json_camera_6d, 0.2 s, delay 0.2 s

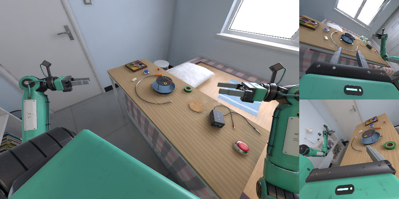R 316 -52 439, -87 -18 46, 50 -33 80, 110. L -340 -102 540, 90 -17 39, 43 39 -82, 49. Camera 498, 0 -70 -71
{"right": {"position": [0.316, -0.052, 0.439], "rotation": [-0.006, -0.925, -0.379, 0.499, -0.331, 0.801], "gripper": 0.110}, "left": {"position": [-0.340, -0.102, 0.540], "rotation": [0.013, -0.905, -0.424, 0.426, 0.389, -0.817], "gripper": 0.049}}

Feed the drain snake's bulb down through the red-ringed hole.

{"right": {"position": [0.316, -0.052, 0.439], "rotation": [-0.006, -0.925, -0.380, 0.498, -0.332, 0.801], "gripper": 0.110}, "left": {"position": [-0.243, -0.092, 0.545], "rotation": [0.194, -0.858, -0.476, 0.298, 0.513, -0.805], "gripper": 0.035}}
